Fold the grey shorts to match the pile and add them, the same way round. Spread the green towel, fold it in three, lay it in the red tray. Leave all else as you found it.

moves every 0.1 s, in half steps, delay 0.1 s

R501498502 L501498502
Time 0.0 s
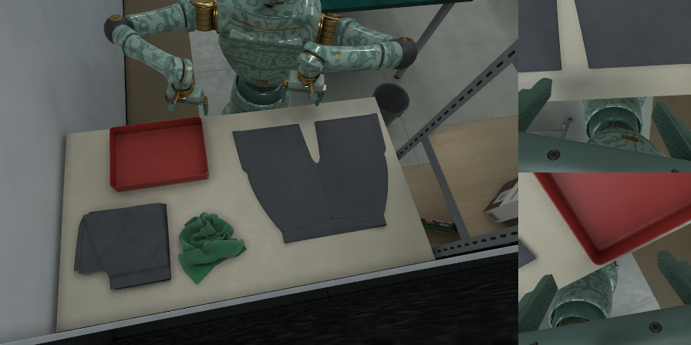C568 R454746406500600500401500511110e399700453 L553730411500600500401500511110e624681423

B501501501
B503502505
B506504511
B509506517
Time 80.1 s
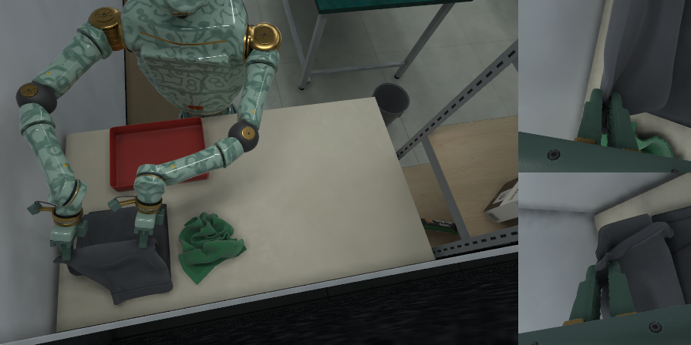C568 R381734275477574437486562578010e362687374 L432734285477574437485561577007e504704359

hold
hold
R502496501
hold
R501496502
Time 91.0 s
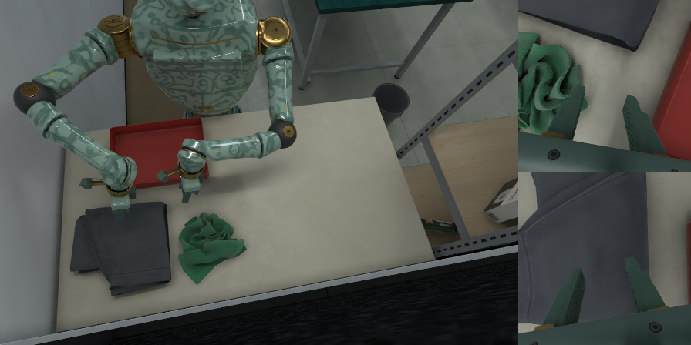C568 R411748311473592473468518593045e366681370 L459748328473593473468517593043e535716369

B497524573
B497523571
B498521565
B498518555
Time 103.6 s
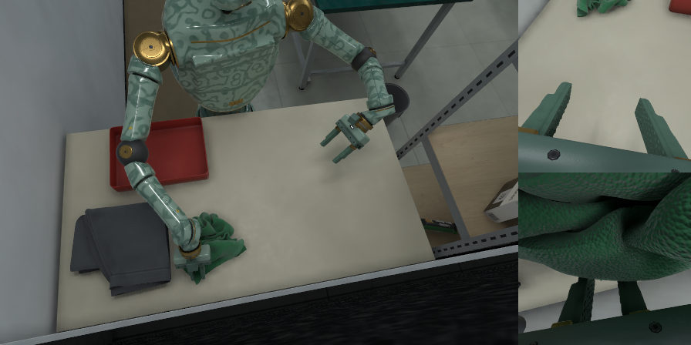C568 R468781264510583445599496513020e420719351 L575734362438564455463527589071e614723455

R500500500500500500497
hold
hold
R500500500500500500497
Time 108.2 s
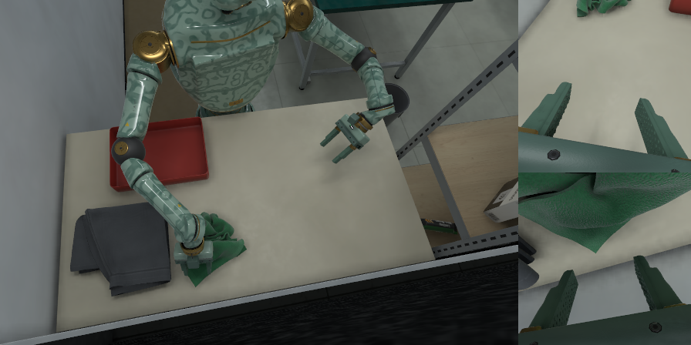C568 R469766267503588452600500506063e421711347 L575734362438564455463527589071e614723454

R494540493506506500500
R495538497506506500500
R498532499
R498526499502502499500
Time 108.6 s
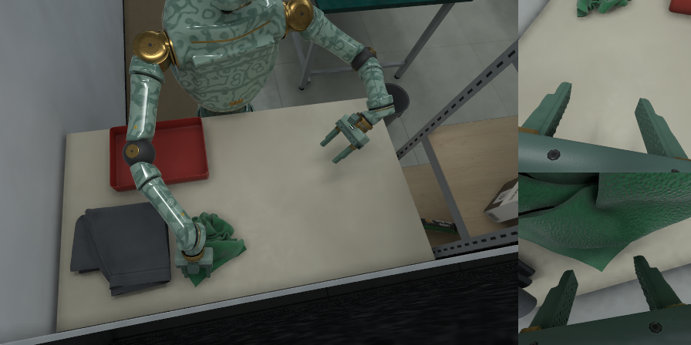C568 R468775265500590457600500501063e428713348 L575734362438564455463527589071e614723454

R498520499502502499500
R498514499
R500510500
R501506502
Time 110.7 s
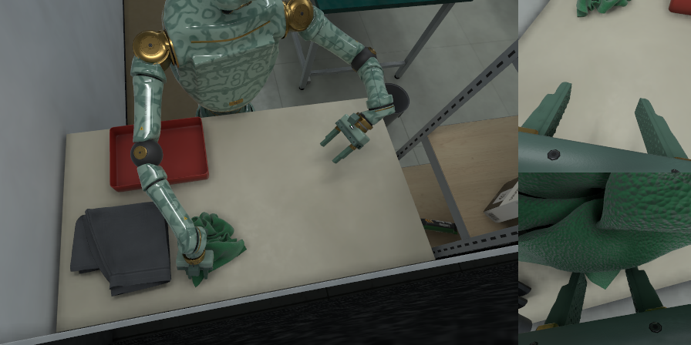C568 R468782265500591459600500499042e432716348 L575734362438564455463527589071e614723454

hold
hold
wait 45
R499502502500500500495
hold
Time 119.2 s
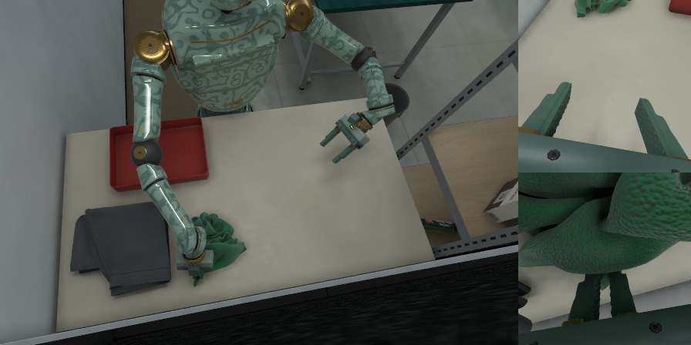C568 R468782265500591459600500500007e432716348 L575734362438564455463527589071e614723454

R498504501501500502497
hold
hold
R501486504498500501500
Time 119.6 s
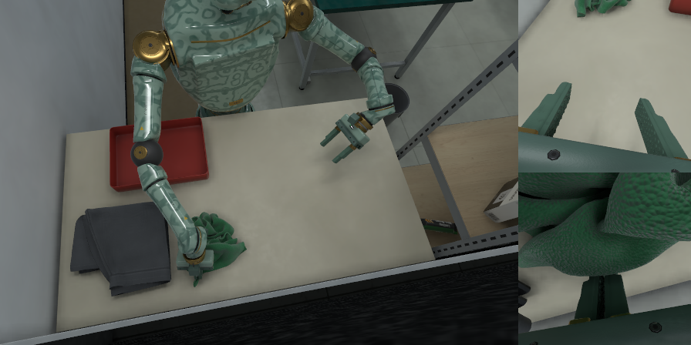C568 R468782265500591459600500500004e432716348 L575734362438564455463527589071e614723454

R502468508496498499497
R503454510496496499500
R504452509496496499500
R506454509496498499504
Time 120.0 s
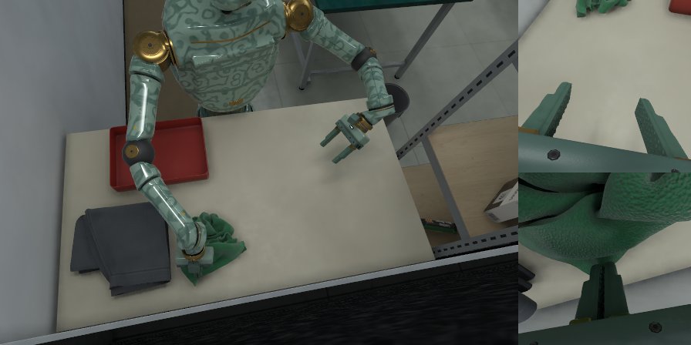C568 R468775266501590457600500502003e426714348 L575734362438564455463527589071e614723454

R504460507496498501500
R501472504498498501500
hold
hold
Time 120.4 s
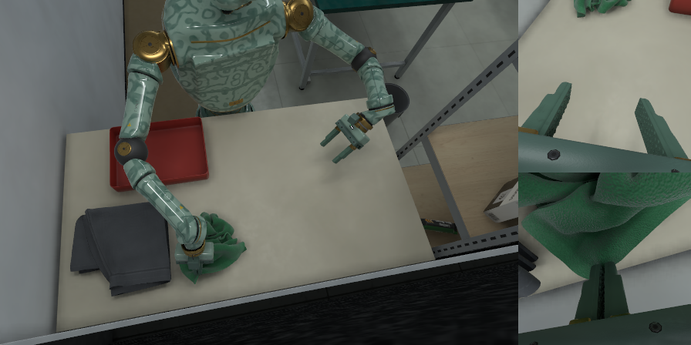C568 R469768267501589455600500503003e422710347 L575734362438564455463527589071e614723454

hold
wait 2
R507472511496494499500
R513444519489488499500
R517428525489486499500
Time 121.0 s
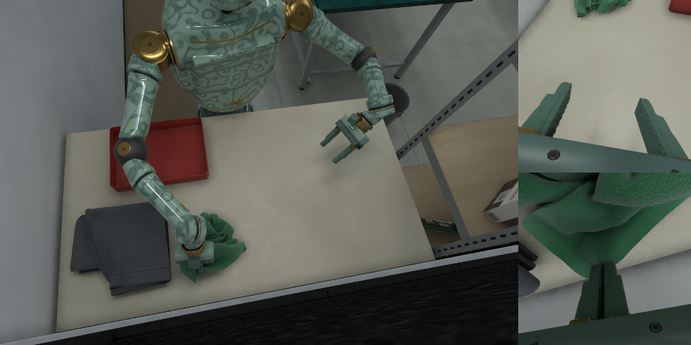C568 R470766268502589454600500505003e421710347 L575734362438564455463526589071e614723454

R519430526490488501500
R521432526490488501500
R521432526490488501500
R522430527490488501500
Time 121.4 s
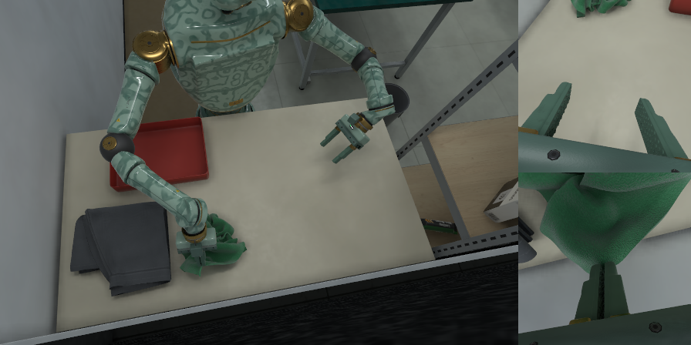C568 R474752273507584447599501514003e413704348 L575734362438564455463527589071e614723454

R522430529490488501500
R524430529490488503500
R524430531491488504500
R527428532491488504500
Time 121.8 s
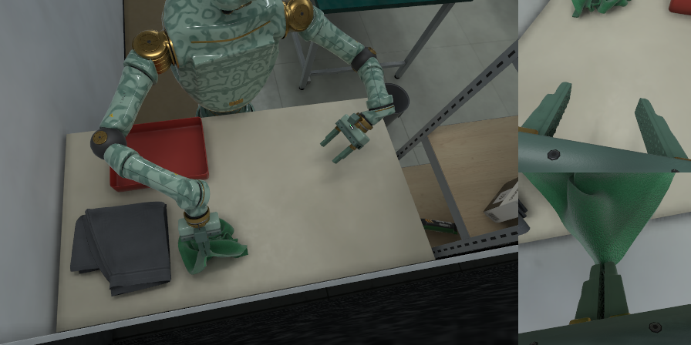C568 R478739278511580442598502521003e410698348 L575734362438564455463527589071e614723454

R527426534489490505500e501454498
R530426536489490507500e509444496
R530428536490490509500e512448497
R532430535490490509500e516450498
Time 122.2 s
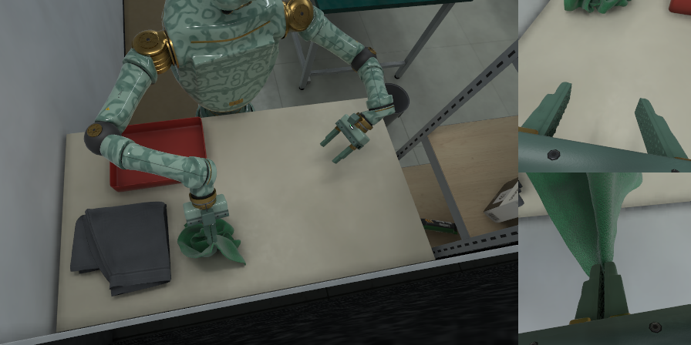C568 R484723285513576436595508529003e410689347 L575734362438564455463527589071e614724454

R532428537489492507500e517440502
R530428538489492507500e519440503
R530430538489494507500e518440506
R530434536491494504500e522442507
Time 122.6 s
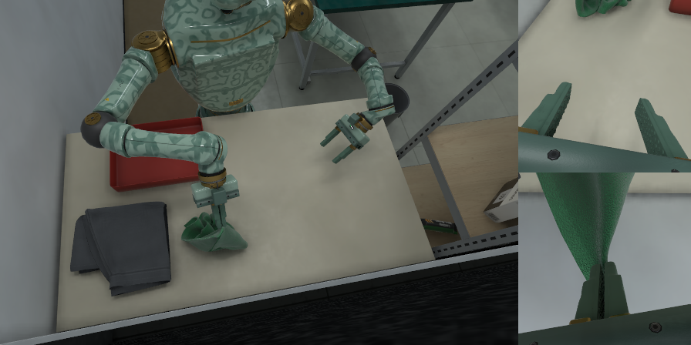C568 R491706293513571431592516535003e414677347 L575734362438564455463527589071e614723455

R529434534491494504500e521448509
R529434534491494504500
R528436536491494504500
R530436536491496504500
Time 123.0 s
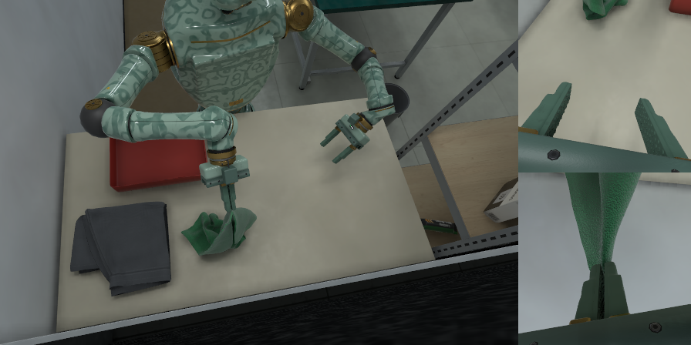C568 R497694300514567427590521537003e418666349 L575734362438564455463527589071e614723454

R529438534491496504500e527446518
R529440534490496503500e528444522
R530438536490496503500e526450522
R530440536490496503500
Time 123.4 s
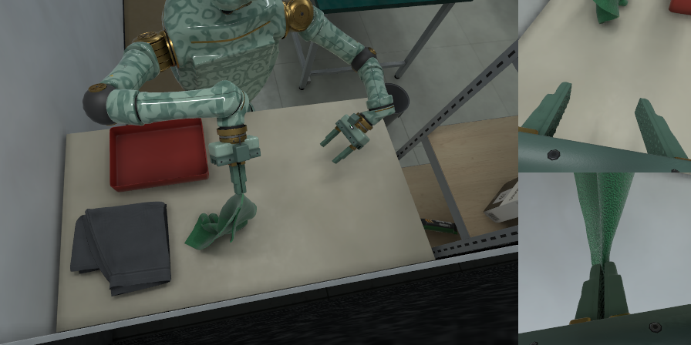C568 R504679308515562423588527538003e424655353 L575734362438564455463527589071e614724454

R527444532490496503500
R516464521
hold
hold
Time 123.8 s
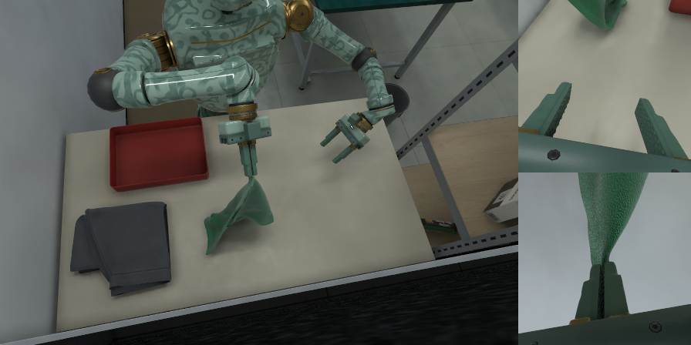C568 R509669314515557419587531539003e429648356 L575734362438564455463527589071e614724454

hold
hold
hold
hold
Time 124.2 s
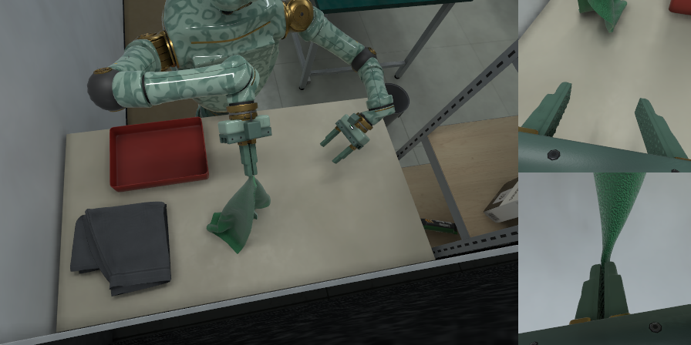C568 R509669314516557420587531539003e429648356 L575734362438564455463527589071e614724454

hold
hold
R501498502
hold
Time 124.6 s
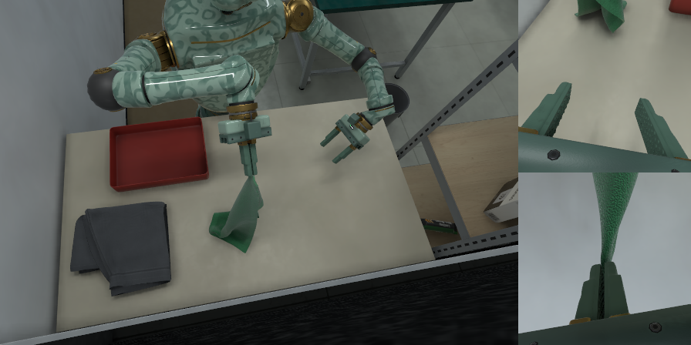C568 R509669314516557420587531539003e429648356 L575734362438564455463527589071e614724454

hold
hold
hold
hold
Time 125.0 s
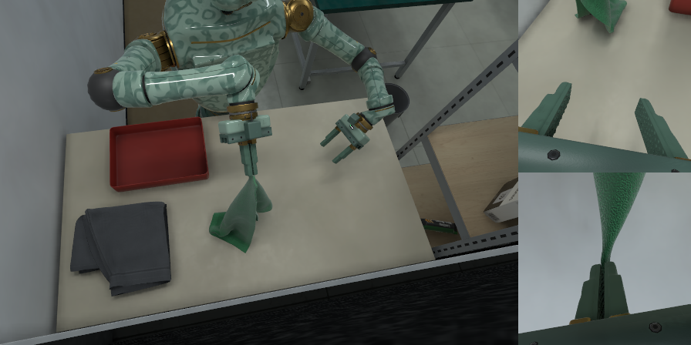C568 R509669314516557420587531539003e429648356 L575734362438564455463527589071e614724454

hold
hold
hold
hold
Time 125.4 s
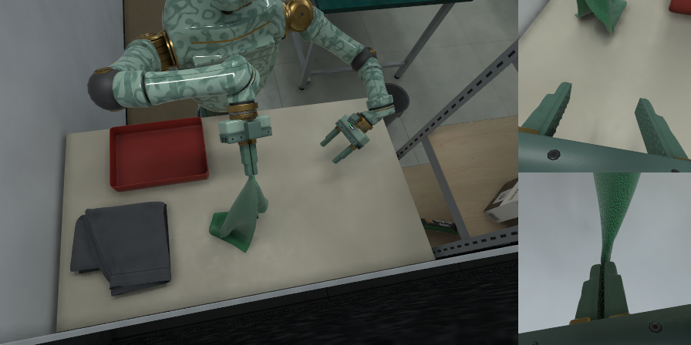C568 R509669314516557420587531539003e429648356 L575734362438564455463527589071e614724454

hold
hold
hold
hold
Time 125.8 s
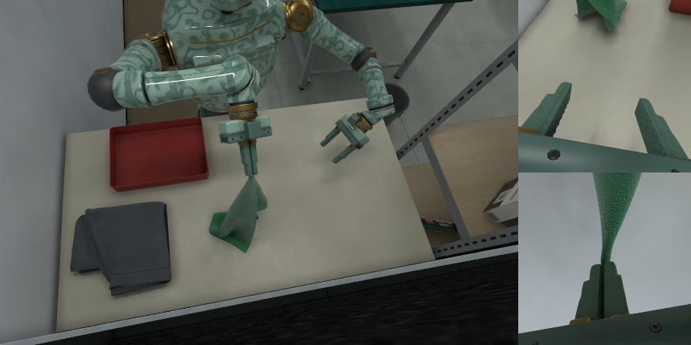C568 R509669314516557420587531539003e429648356 L575734362438564455463527589071e614724454

hold
hold
hold
hold
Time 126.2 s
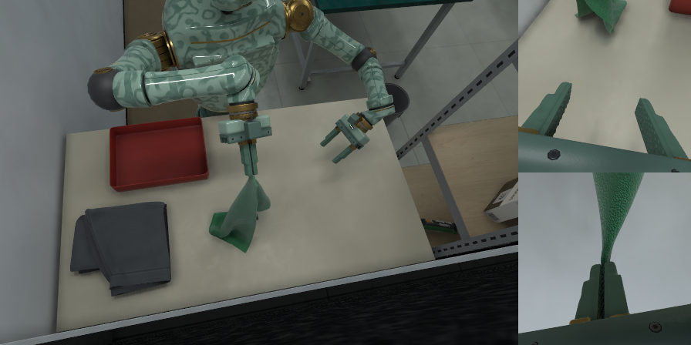C568 R509669314516557420587531539003e429648356 L575734362438564455463527589071e614724454

hold
hold
hold
hold
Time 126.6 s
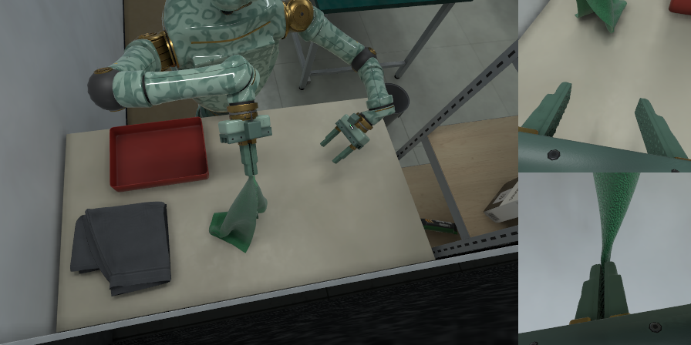C568 R509669314516557420587531539003e429648356 L575734362438564455463527589071e614724454

hold
hold
hold
hold
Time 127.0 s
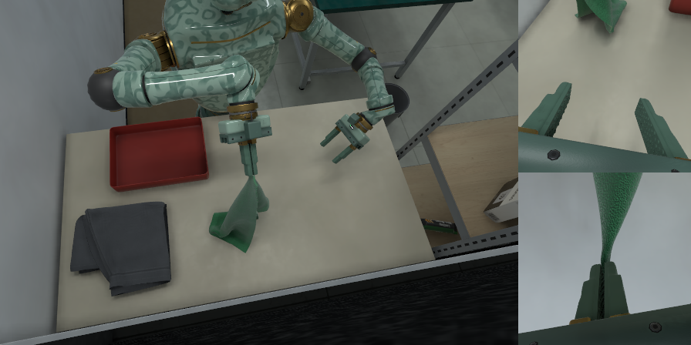C568 R509669314516557420587531539003e429648356 L575734362438564455463527589071e614724454

hold
hold
hold
hold
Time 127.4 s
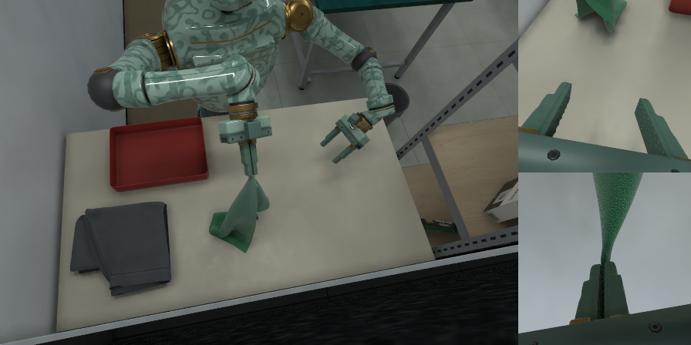C568 R509669314516557420587531539003e429648356 L575734362438564455463527589071e614724454

hold
hold
hold
hold
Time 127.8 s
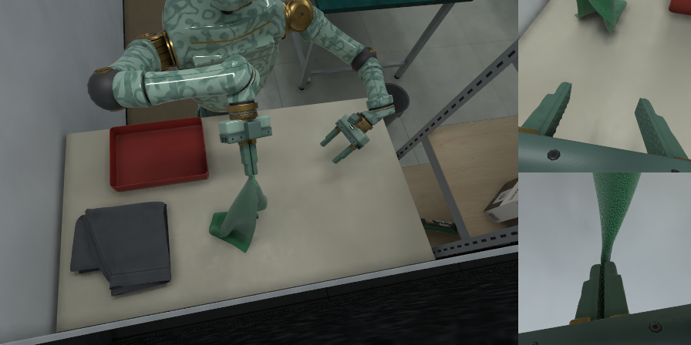C568 R509669314516557420587531539003e429648356 L575734362438564455463527589071e614724454

hold
hold
hold
hold
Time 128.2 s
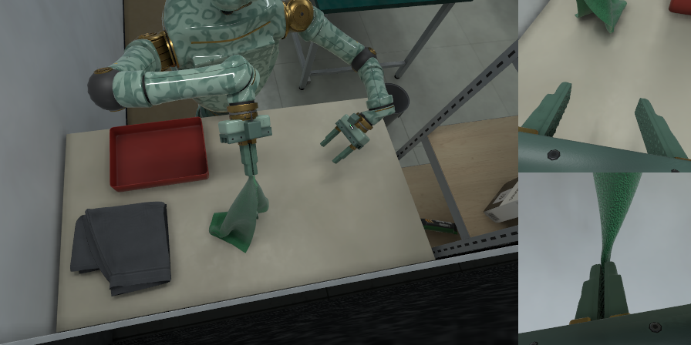C568 R509669314516557420587531539003e429648356 L575734362438564455463527589071e614724454

hold
hold
hold
hold
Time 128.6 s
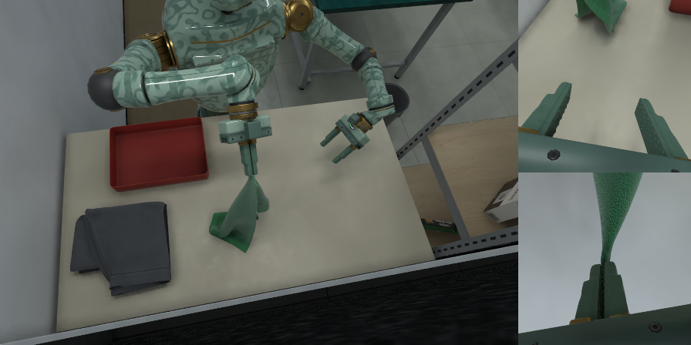C568 R509669314516557420587531539003e429648356 L575734362438564455463527589071e614724454

hold
hold
hold
hold
R505502511500488500500
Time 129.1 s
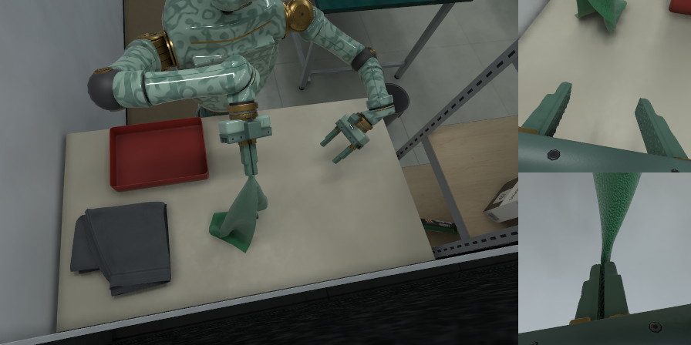C568 R509669314516557420587531539003e429648356 L575734362438564455463527589071e614724454

R512506522500476500500
R513508526500470500500
R515508525500470500500
R515508525500470500500
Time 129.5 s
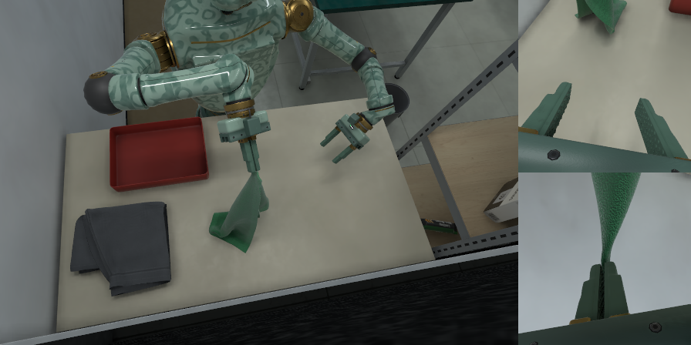C568 R511670318526557422581531550003e425651355 L575734362438564455463527589071e614724454

R515508525500472500500
R515508525500472500500
R513508526500472500500
R513508526500472500500
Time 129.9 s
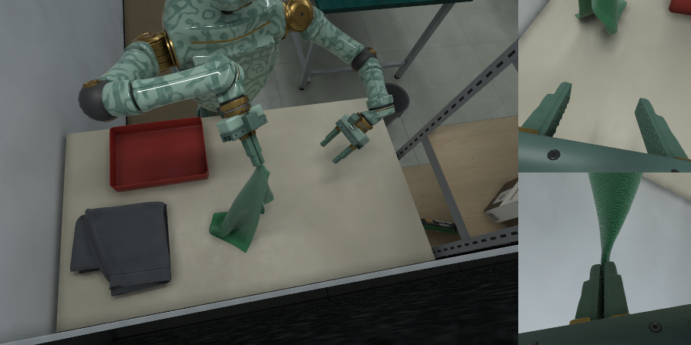C568 R514672323542557430569531566003e421656353 L575734362438564455463527589071e614724454

R513508526500472500500
R515510525500474500500
R515510525500474500500
R513510526500474500500
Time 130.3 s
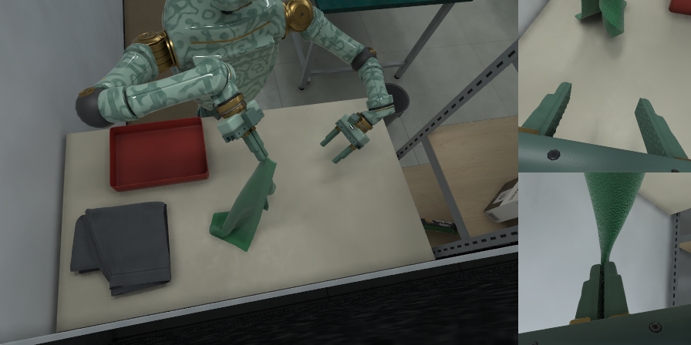C568 R517674328555557439554531578003e418661351 L575734362438564455463527589071e614724454

R513510526500474500500
R513510526500476500500
R513510526500476500500
R513510526502476499500
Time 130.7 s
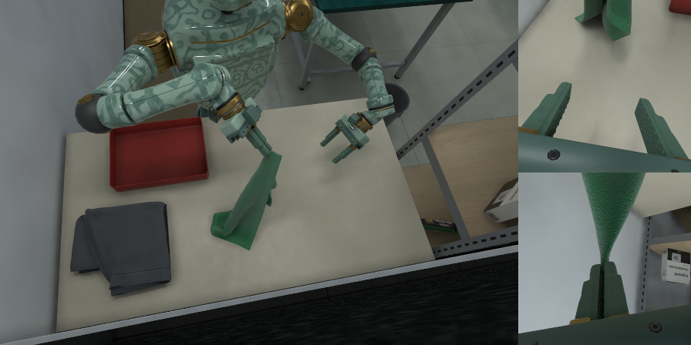C568 R520676333565558450539531587003e416665350 L575734362438564455463527589071e614724454

R513510526501476498500
R513512526499476498500
R513512526500476500500
R513512526500478500500
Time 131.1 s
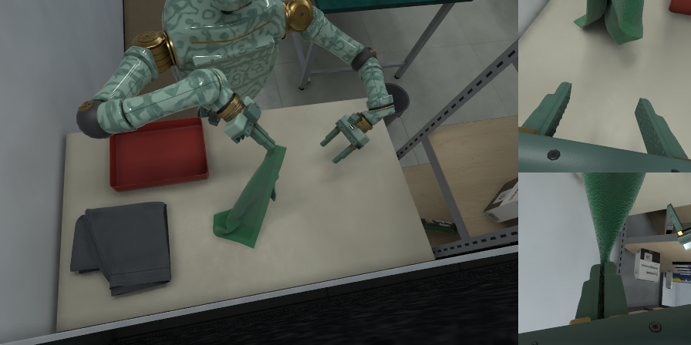C568 R523678338572557461525531592003e415670349 L575734362438564455463527589071e614724454

R512510524500480500490
R506506515500488500500
hold
hold
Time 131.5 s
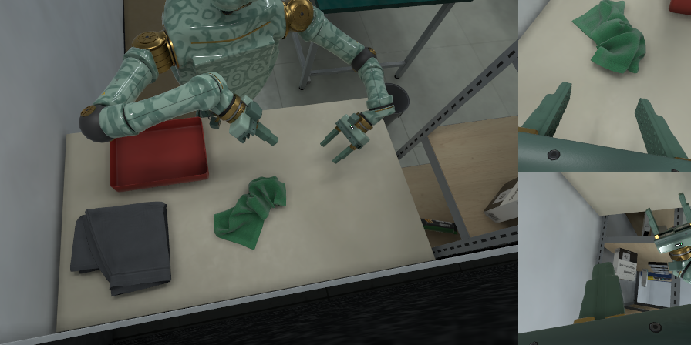C568 R525681343577557472511531594000e415672348 L575734362438564455463527589071e614724454

hold
hold
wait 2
R492522484503502503510 L494506491493506487500
R485548467508502506514 L487514483487514474500
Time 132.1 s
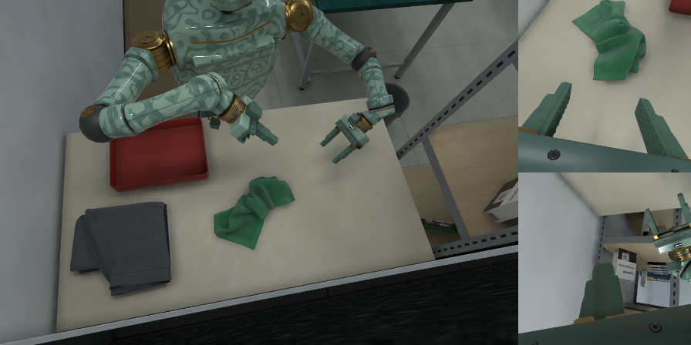C568 R525681343577558473511531595000e415673348 L575734362438564455464527589071e614724454

R481560457510504508500 L484518477486516469500
R483558457510504508507 L484518479486516469500
R484556461509504510500 L485516481486518469500
R484558463509504510508 L483518482486520471497
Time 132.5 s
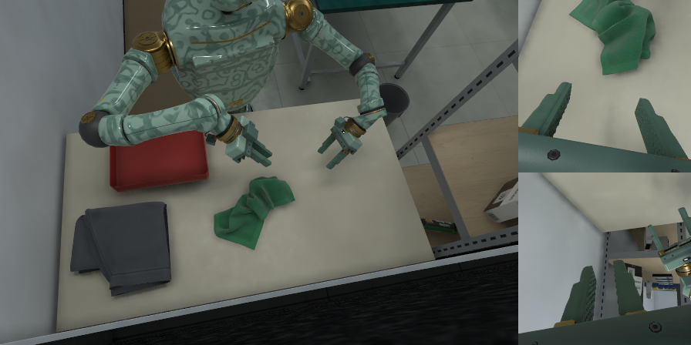C568 R522694334573564475511525596021e412678348 L572738357448572455482543589071e612725449

R484558463508504508500 L482518480486520471497
R484558463508504508507 L482520480488518470500
R487556464508506508500 L482520480491518471500
R487558466509506510507 L481520482491520473500
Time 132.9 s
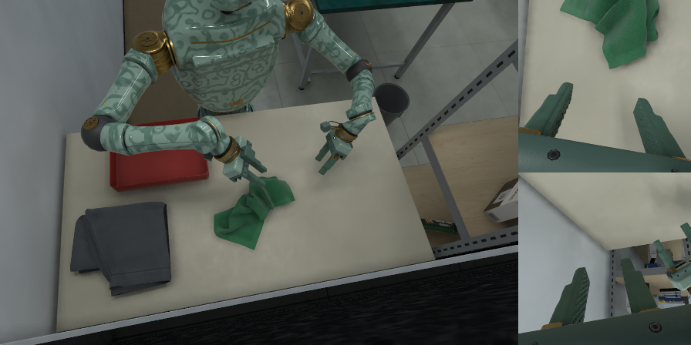C568 R519705326568570477512520597036e411683347 L569741353457578455502551586068e609726443

R490558468509504510500 L481520482493520473500
R490558470508504508507 L481522484495520472500
R492556471508506508500 L479522483497520474500
R495558472509506510503 L479520483498520476500
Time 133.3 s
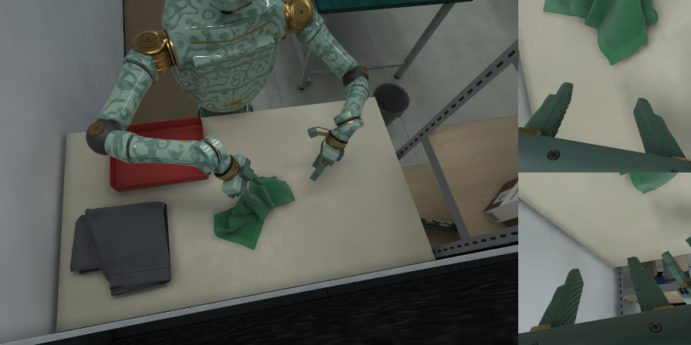C568 R517718319562575480514514598050e413688347 L565746349466583456525553581068e606727436

R497558472507506511500 L480522485500520475500
R495558474507506511500 L480522485502522475500
R496556476506506509500 L478524485502522475500
R496558476506506509505 L478524485502522475500
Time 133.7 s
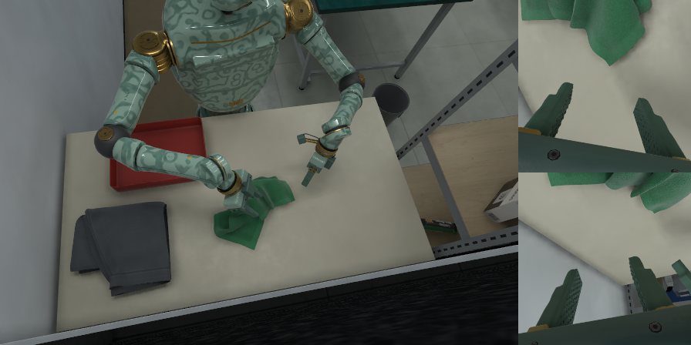C568 R516730313556581482518510598053e416691346 L561751346476589461547546576068e601727429

R498558476507506511500 L478524485502522477500
R498558476507506511500 L478524485502524477500
R498556478507506511500 L476526486502524477500
R496558478507506511505 L474526486504524476500
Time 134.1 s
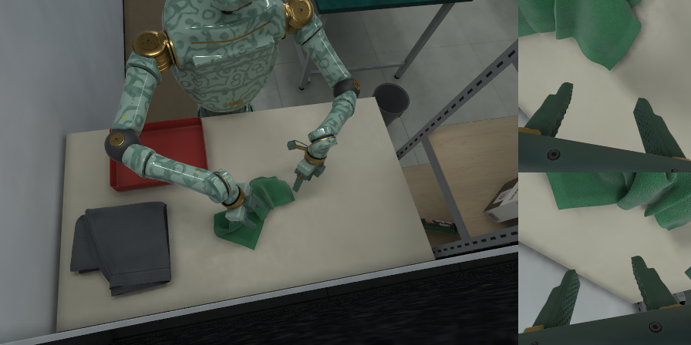C568 R515745307548586484522506597058e422695345 L555758342487593467568533565068e595727422

R497558480507506511500 L476526486504524476500
R497558480507506511503 L476526486504526476500
R497558482507506511500 L474528488506526476500
R499556482504506509500 L474528486506526476500
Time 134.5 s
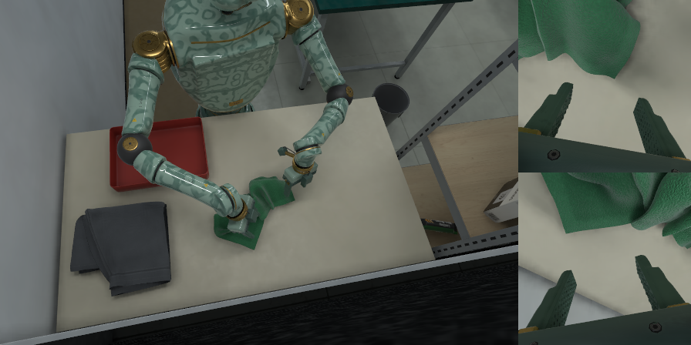C568 R515757303540591488525502597066e428699344 L550764338498596472584517552068e588727415

R500556484504506509500 L474528486506526476500
R498554486505506511500 L474526488505524478500
R500534492504504507500 L484516494503516487500
R499510498501502502503
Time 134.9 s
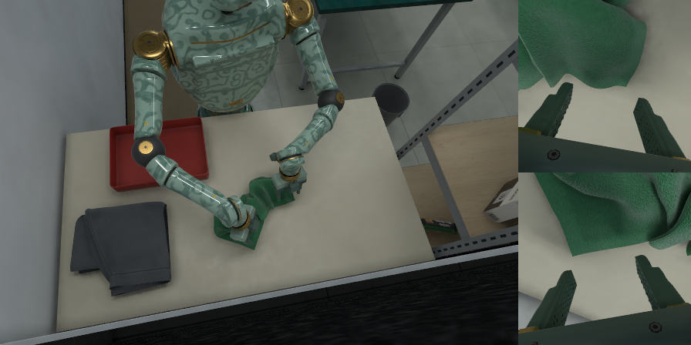C568 R515769299533594490529500596066e437704345 L545770335509597476593501536068e580726409

R500498500
hold
hold
hold
R500514500500502500500 L495516497
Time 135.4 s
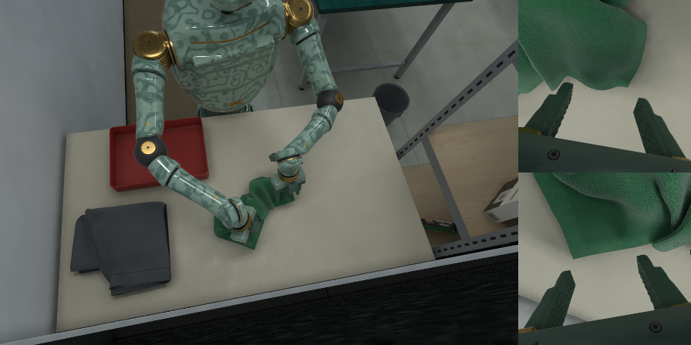C568 R515770299533594490530500596069e438705345 L545770335509597476594500535068e579726408

R501532498500504500500 L492530494
R503538497500504500500 L494536493
R502534499500504500500 L497532495
R502526499 L495526497
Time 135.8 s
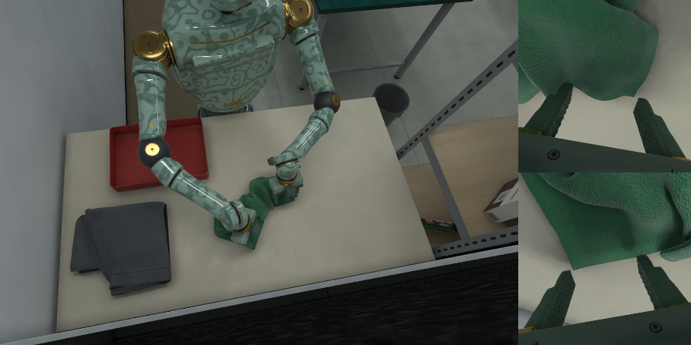C568 R515776299532594489532500595069e440707346 L544776334509597476594500535068e577728408

R500522500 L496520499
R501516502 L498516501
R501514502 L500514500
R500510500 L500510500
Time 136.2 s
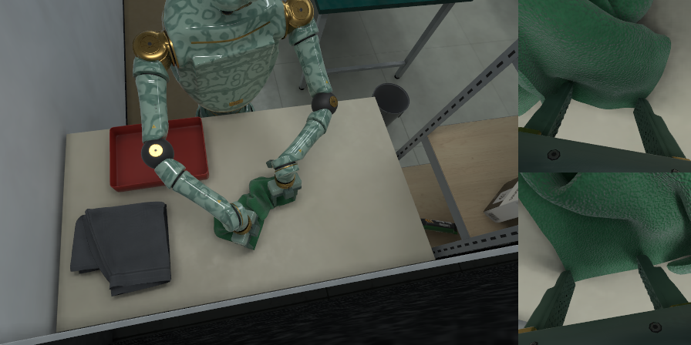C568 R515781299532594489533500595069e441710347 L543780333509597476594500535068e575730408

R500508500 L501508502
R500504500500502500497 L502508501
R500502500500502500496
hold
